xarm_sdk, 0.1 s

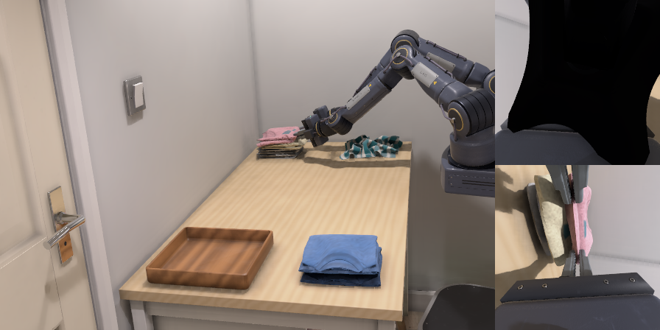R 762 -119 89, 92 15 -37, 36 10 93, 7. L 739 -20 89, 90 -28 -33, -36 -10 -93, 5. Base. Camera -239 1929 634, 51 -81 -28, -86 -51 -8
right.set_servo_cartesian([761.7, -119.0, 88.8, 111.7, 2.0, 100.4])
right.set_gripper_position(52)
left.set_servo_cartesian([738.8, -19.8, 89.4, -109.4, -10.9, -103.5])
left.set_gripper_position(36)
base.move(0.0, 0.0, 0.0)

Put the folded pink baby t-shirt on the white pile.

right.set_servo_cartesian([756.8, -119.3, 88.8, 111.7, 2.0, 100.3])
right.set_gripper_position(49)
left.set_servo_cartesian([733.1, -20.7, 88.5, -109.8, -10.9, -103.4])
left.set_gripper_position(0)
base.move(0.0, -0.1, 0.0)
